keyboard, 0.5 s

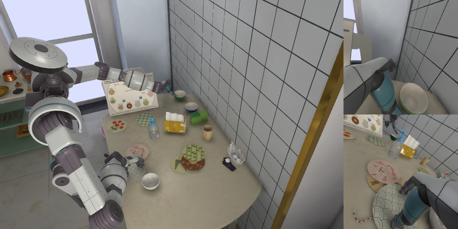R -315 1413 1148, 2 100 4, 72 -4 69, 83, tips 22 7 155, 29 107 159, 6 115 155. L -51 1334 1940, 63 74 23, 35 0 -94, 119, tips 22 37 137, 30 -152 138, 6 -153 139. Base. Camera 1441, -3 64 77, 100 4 0

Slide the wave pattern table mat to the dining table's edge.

R> d4 r3 s55 k2 q2 z21 thumb -1 -32 -2 index 1 22 -2 middle 0 11 0
